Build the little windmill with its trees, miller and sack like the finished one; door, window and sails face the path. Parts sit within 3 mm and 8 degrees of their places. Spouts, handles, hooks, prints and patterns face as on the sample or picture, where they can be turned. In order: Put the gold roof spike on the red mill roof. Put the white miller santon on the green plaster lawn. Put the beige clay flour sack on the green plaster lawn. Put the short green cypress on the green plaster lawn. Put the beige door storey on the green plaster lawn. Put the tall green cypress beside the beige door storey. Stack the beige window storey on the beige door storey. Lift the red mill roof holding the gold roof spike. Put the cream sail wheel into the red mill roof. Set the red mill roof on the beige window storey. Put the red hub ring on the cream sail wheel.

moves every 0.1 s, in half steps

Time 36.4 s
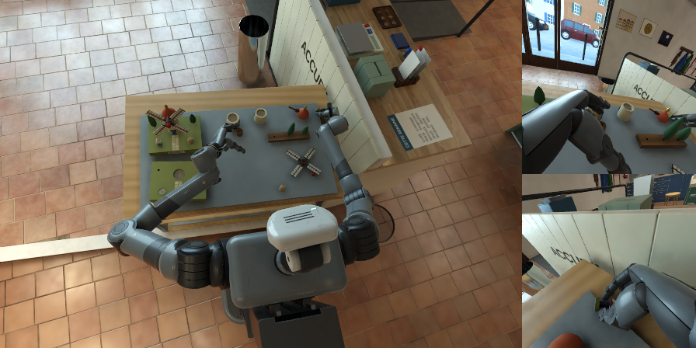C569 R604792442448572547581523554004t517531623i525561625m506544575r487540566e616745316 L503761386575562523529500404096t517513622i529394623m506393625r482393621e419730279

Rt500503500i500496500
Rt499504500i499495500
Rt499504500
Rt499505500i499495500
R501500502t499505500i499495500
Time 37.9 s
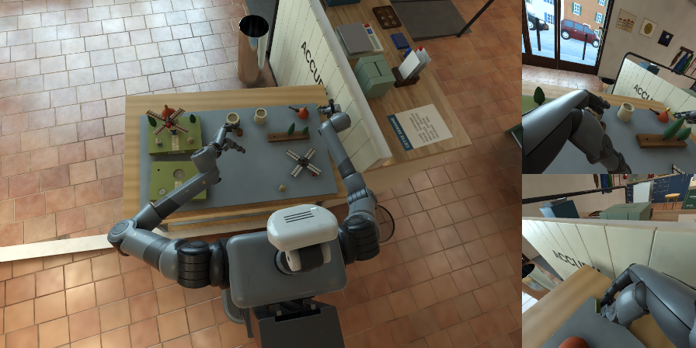C569 R604786442448572547581523554000t516536623i524554625m506544568r487540560e619743315 L503761386575562523529500404096t517513622i529394623m506393625r482393621e419730279

Rm500500497r500501498
hold
hold
R500492500500498497500
R499480498502496493500
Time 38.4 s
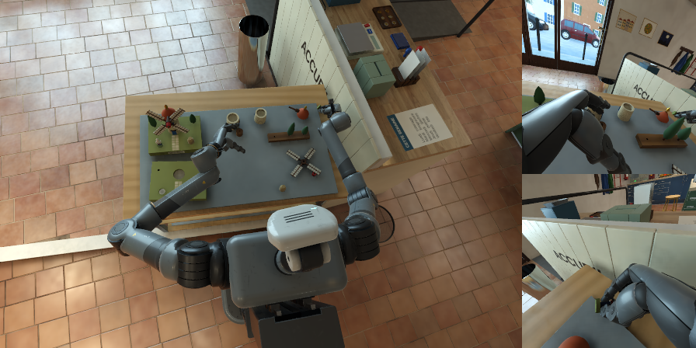C569 R604784442449573546581521555000t516536624i524554625m506544566r487541559e619743315 L503761386575562523529500404096t517513622i529394623m506393625r482393621e419730279

R495458496506492488500
R492438493508488481500
R491418492512484476500
R490406490512482473500
R491400489512482470500e538472496
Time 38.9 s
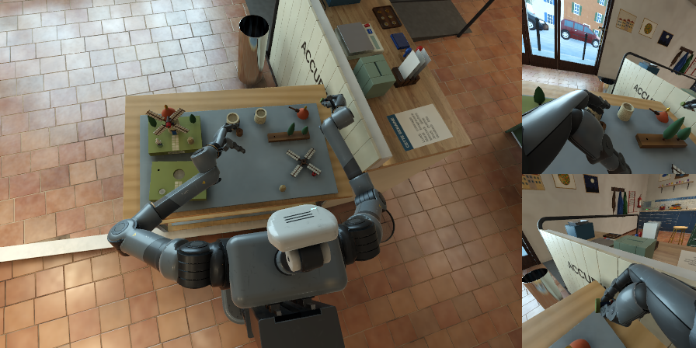C569 R602764440459578547575499567000t516536624i524554625m506544566r487541559e625741313 L503761386575562523529500404096t517513622i529394623m506393625r482393621e419730279

R489402489512480470500t503506498r500501500e539468498
R481414482512480470500e534474494
R471428472512480470500e530480490
R457450455512480470500i500493497
R446472440512482470500t501507498i499491497r500500499
